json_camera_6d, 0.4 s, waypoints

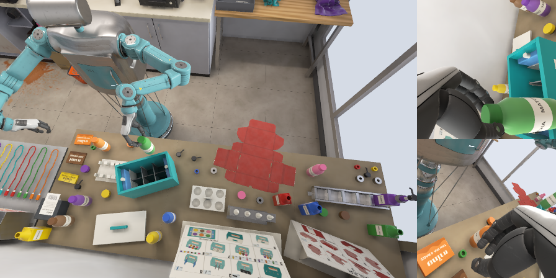R -896 -46 1046, 2 37 93, 97 -25 8, 16, tips 15 31 124, 21 62 125, 4 62 125. L -315 1 891, 44 58 68, 48 -80 37, 29, tips 16 -24 124, 21 -69 125, 4 -69 126. Base. Camera 1205, -1 -38 -93
{"right": {"position": [-0.896, -0.046, 1.046], "rotation": [-0.259, -0.895, 0.364, 0.966, -0.246, 0.082], "gripper": 0.016, "thumb": [0.015, 0.031, 0.124], "index": [0.021, 0.062, 0.125], "middle": [0.004, 0.062, 0.125]}, "left": {"position": [-0.315, 0.001, 0.891], "rotation": [-0.758, -0.165, 0.630, 0.480, -0.796, 0.369], "gripper": 0.029, "thumb": [0.016, -0.024, 0.124], "index": [0.021, -0.069, 0.125], "middle": [0.004, -0.069, 0.126]}, "base": [0.000, 0.000, 0.000]}

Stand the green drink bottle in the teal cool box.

{"right": {"position": [-0.896, -0.046, 1.046], "rotation": [-0.259, -0.895, 0.364, 0.966, -0.246, 0.082], "gripper": 0.016, "thumb": [0.015, 0.031, 0.123], "index": [0.022, 0.062, 0.125], "middle": [0.004, 0.063, 0.125]}, "left": {"position": [-0.279, 0.091, 0.834], "rotation": [-0.679, -0.293, 0.673, 0.632, -0.700, 0.332], "gripper": 0.014, "thumb": [0.017, -0.049, 0.116], "index": [0.020, -0.053, 0.120], "middle": [0.004, -0.059, 0.122]}, "base": [0.000, 0.000, 0.000]}
